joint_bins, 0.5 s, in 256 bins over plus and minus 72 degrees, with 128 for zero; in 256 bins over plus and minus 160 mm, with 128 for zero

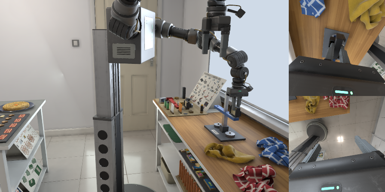R joints -28 138 27 110 -64 34 113, 459 -420 558, 0 0 -100, 48 -88 0, 110. L joints 82 -6 -125 42 -60 19 -102, 629 83 204, 0 -1 -100, -92 -40 0, 17. Torso joints 930. Base. Camera 420 -1325 629, -22 94 -26, 97 23 0

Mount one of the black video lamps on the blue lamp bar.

128 128 128 128 128 128 128 255 128 128 128 127 128 128 128 1 128 128 128 128
